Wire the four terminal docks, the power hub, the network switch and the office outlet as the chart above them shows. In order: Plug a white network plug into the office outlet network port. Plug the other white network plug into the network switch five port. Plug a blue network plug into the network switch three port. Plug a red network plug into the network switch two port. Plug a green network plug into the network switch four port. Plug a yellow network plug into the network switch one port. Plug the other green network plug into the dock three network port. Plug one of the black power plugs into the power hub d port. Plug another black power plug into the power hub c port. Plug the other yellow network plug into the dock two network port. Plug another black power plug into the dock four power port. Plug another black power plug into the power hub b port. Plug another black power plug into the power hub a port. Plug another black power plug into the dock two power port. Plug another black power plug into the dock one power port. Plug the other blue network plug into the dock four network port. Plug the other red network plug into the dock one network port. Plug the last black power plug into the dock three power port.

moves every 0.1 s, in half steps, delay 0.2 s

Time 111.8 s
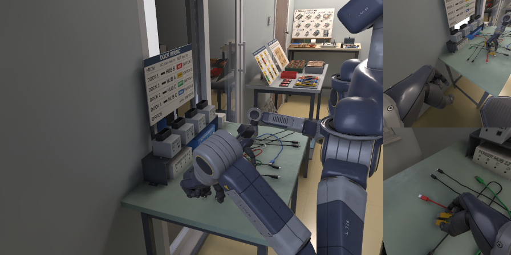C522 R554670531526581448404526491015t515526625i515568625m506543574r490540566l479539560e637636540 L509611405529593524563500423014t515474624i516432626m506457574r490459566l479461559e552619337

R506498505504498526500
R502500502503498512500
R502500500
hold
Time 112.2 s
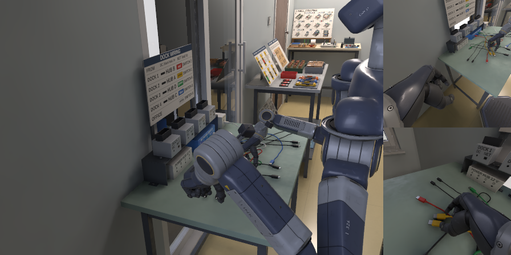C522 R554669532505587451400500490015t515526625i515568625m506543574r490540566l479539560e645642530 L509611405529593524563500423014t515474624i516432626m506457574r490459566l479461559e552619337

hold
R498502500498494500500
R494504499498486500500
R488506497498476500500
R482510494496468500500
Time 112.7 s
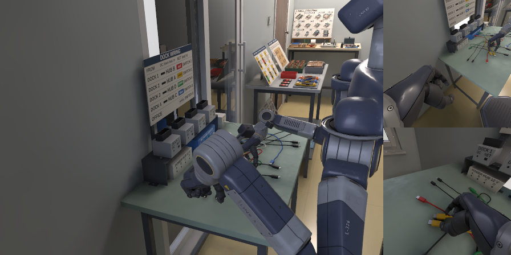C522 R554670532506587451401500488015t515526625i515568625m506543574r490540566l479539560e644642530 L509611405529593524563500423014t515474624i516432626m506457574r490459566l479461559e552619337

R482514494496466500500
R489518491498472500500t500505499i500497500
R497520488500484500500t500506499i500496500
R503520486i500496500
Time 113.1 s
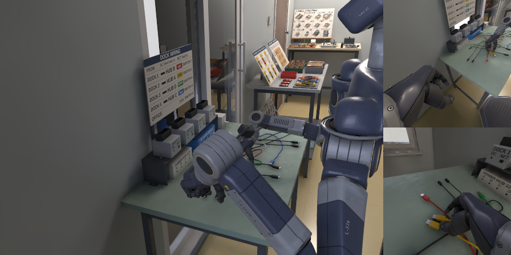C522 R551672532517586452406500467015t515526625i515568625m506543574r490540566l479539560e636638538 L509611405529593524563500423014t515474624i516432626m506457574r490459566l479461559e552619337

R505512490t500503500i500495500
Rt500502500
Rt500502500i501496500
Rt500503500i500499500
